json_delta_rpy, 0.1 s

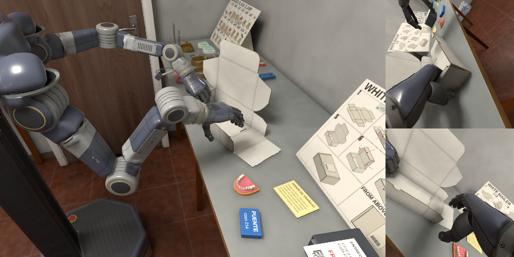R 524 -333 116, 31 1 -95, 95 5 31, 77, tips 15 3 124, 21 94 125, 4 96 125, -12 100 122, -27 92 108. L 614 -47 25, 34 -1 -94, 1 100 0, 10, tips 15 -36 123, 20 -62 125, 3 -60 125, -12 -60 121, -27 -59 108. Base. Camera 163 -815 598, 37 69 -62, 87 -49 -3

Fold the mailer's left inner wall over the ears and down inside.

{"right": {"grip": 0.69, "thumb": {"thumb_x": 0.0, "thumb_y": 2.7, "thumb_z": -0.1}, "index": {"index_x": 0.0, "index_y": -2.1, "index_z": 0.0}, "middle": {"middle_x": 0.0, "middle_y": -2.2, "middle_z": 0.0}, "ring": {"ring_x": 0.0, "ring_y": -1.6, "ring_z": 0.0}, "little": {"little_x": 0.3, "little_y": -4.2, "little_z": 0.3}}, "left": {"position": {"x": 0.1, "y": 0.0, "z": 13.0}, "grip": 0.21, "thumb": {"thumb_x": -0.1, "thumb_y": 6.0, "thumb_z": 0.0}, "index": {"index_x": 0.0, "index_y": -2.9, "index_z": 0.0}, "middle": {"middle_x": 0.6, "middle_y": -1.8, "middle_z": -0.1}, "ring": {"ring_x": 0.0, "ring_y": -2.2, "ring_z": 0.1}, "little": {"little_x": 0.0, "little_y": -4.2, "little_z": 0.0}}}
